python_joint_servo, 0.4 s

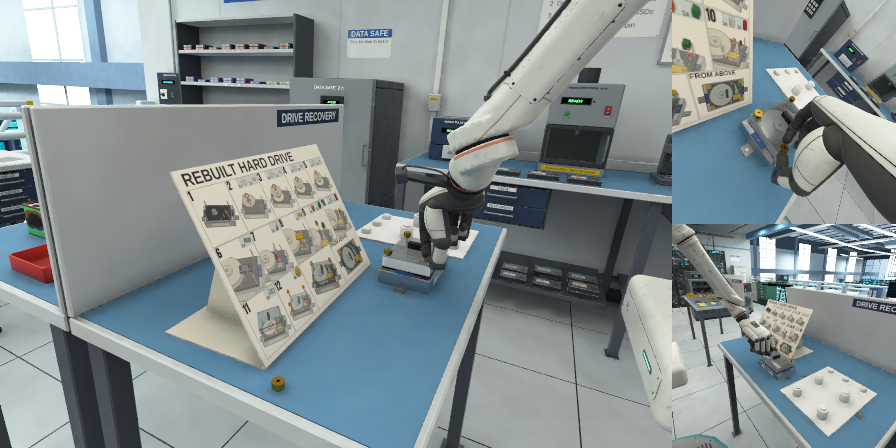R joints -4 12 135 -80 45 114, 509 -92 53, 1 -2 -100, 44 -90 3, 8, tips 24 46 154, 25 88 156, 9 62 105, -14 57 94, -30 56 84. Torso joints 590. Base. Camera 341 657 369, 43 -85 -31, -88 -47 4
arm.servo_j([-0.067, 0.207, 2.356, -1.395, 0.778, 1.989])
arm.gripper.move(0.008)
arm.move_thumb(0.024, 0.046, 0.154)
arm.move_index(0.025, 0.088, 0.156)
arm.move_middle(0.009, 0.062, 0.105)
arm.move_ring(-0.014, 0.057, 0.094)
arm.move_little(-0.030, 0.056, 0.084)
torso.move(0.590)
base.move(0.000, 0.000, 0.000)

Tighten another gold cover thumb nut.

arm.servo_j([-0.068, 0.208, 2.356, -1.396, 0.779, 1.990])
arm.gripper.move(0.000)
arm.move_thumb(0.025, 0.054, 0.152)
arm.move_index(0.026, 0.077, 0.153)
arm.move_middle(0.009, 0.061, 0.104)
arm.move_ring(-0.014, 0.057, 0.092)
